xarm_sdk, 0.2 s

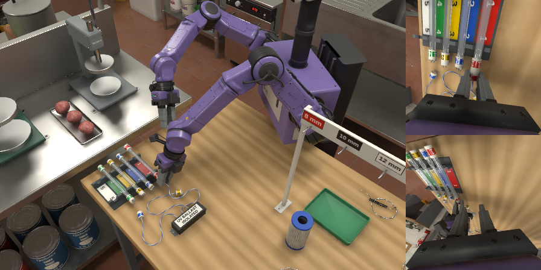R 540 57 137, 6 57 -82, -77 -50 -40, 27. L 583 229 34, 34 10 -93, -79 -51 -35, 18. Base. Camera 569 993 1015, -12 -69 -71, -98 18 -2
right.set_servo_cartesian([540.1, 56.8, 136.8, -154.2, 24.3, -46.0])
right.set_gripper_position(243)
left.set_servo_cartesian([583.4, 228.5, 34.2, -159.7, -5.2, -59.2])
left.set_gripper_position(166)
base.move(0.0, 0.0, 0.0)

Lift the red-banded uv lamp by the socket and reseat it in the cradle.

right.set_servo_cartesian([539.8, 57.0, 137.3, -154.2, 24.3, -46.0])
left.set_servo_cartesian([584.2, 230.1, 39.6, -170.3, -6.5, -58.6])
left.set_gripper_position(3)
